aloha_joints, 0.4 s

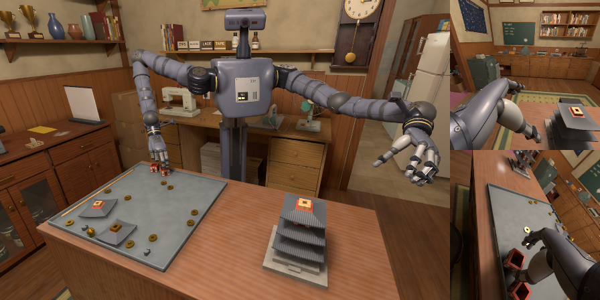R joints 60 132 -126 133 58 2 1, 151 -434 70, 0 0 -100, 98 18 0, 55, tips 15 12 125, 24 82 126, 6 81 125, -10 40 66, -21 39 59. L joints 73 17 -33 32 91 -58 -16, 787 144 293, 3 -70 -71, -93 24 -28, 96, tips 15 12 123, 21 -106 124, 4 -106 125, -13 -107 122, -28 -104 102. Torso joints 710. Base. Camera 1151 -387 580, -88 23 -42, 26 97 -1
[1.283, 0.301, -0.579, 0.559, 1.591, -1.017, -0.276, 1.00, 0.015, 0.012, 0.123, 0.021, -0.106, 0.124, 0.004, -0.106, 0.125, -0.013, -0.107, 0.122, -0.028, -0.104, 0.102, 1.047, 2.308, -2.195, 2.318, 1.005, 0.035, 0.010, 0.58, 0.015, 0.012, 0.125, 0.024, 0.082, 0.126, 0.006, 0.081, 0.125, -0.010, 0.040, 0.066, -0.021, 0.039, 0.059, 0.710, 0.000, 0.000, 0.000]

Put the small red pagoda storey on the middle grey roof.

[1.282, 0.302, -0.580, 0.563, 1.590, -1.017, -0.273, 1.00, 0.015, 0.012, 0.123, 0.021, -0.106, 0.124, 0.004, -0.106, 0.125, -0.013, -0.107, 0.122, -0.028, -0.104, 0.102, 1.120, 2.298, -2.254, 2.292, 0.994, 0.014, -0.006, 0.58, 0.015, 0.012, 0.125, 0.024, 0.082, 0.126, 0.006, 0.081, 0.125, -0.010, 0.040, 0.065, -0.021, 0.039, 0.059, 0.710, 0.000, 0.000, 0.000]
